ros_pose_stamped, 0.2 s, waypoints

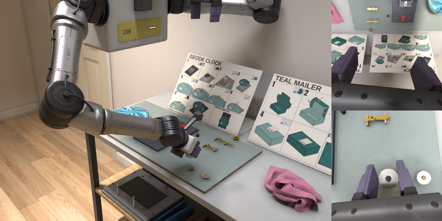R 401 -48 85, -6 70 -71, 100 8 0, 35. L 275 145 503, 1 -5 -100, -98 18 -2, 94. Base. Camera 1006 -779 670, -64 64 -42, 70 71 1
right_pose: {position: {x: 0.4008, y: -0.0481, z: 0.0854}, orientation: {x: -0.627, y: -0.681, z: -0.257, w: 0.278}}
right_gripper: {position: 0.0345}
left_pose: {position: {x: 0.2751, y: 0.1445, z: 0.5026}, orientation: {x: 0.639, y: -0.769, z: 0.025, w: 0.011}}
left_gripper: {position: 0.0940}
base: {forward: 0.0000, left: 0.0000, turn_left: 0.000}

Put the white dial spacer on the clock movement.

right_pose: {position: {x: 0.3683, y: -0.0355, z: 0.1184}, orientation: {x: -0.630, y: -0.678, z: -0.257, w: 0.278}}
right_gripper: {position: 0.0002}
left_pose: {position: {x: 0.2750, y: 0.1446, z: 0.5026}, orientation: {x: 0.639, y: -0.769, z: 0.024, w: 0.011}}
base: {forward: -0.0004, left: 0.0000, turn_left: 0.000}
